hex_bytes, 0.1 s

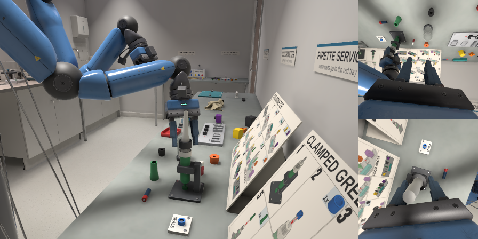R 18 253 642, 9 92 -39, -97 0 -22, 52. L -82 99 862, 47 85 -24, 46 0 89, 34. Base. Camera 414, 0 28 96, 100 0 0

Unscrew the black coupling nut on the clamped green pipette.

8017EC7FF6E4808A8F72D800800800800800800A38800800800
